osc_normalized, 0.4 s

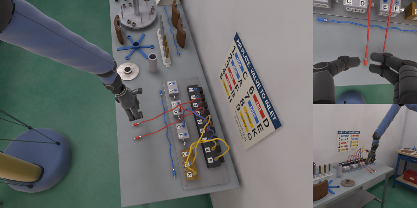R 176 -965 122, -3 -33 -94, -96 -25 12, 20, tips 0 -22 159, 15 21 160, -15 20 160. Base. Camera -252 -1130 1041, 46 7 -88, 13 -99 -1

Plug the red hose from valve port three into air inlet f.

[-0.263, 0.346, -0.248, 0.269, -0.075, 0.225, 0.74, 0.000, 0.000, 0.000, 0.000, 0.000, 0.000, 0.000, 0.000, 0.000, 0.000, 0.000, 0.000]
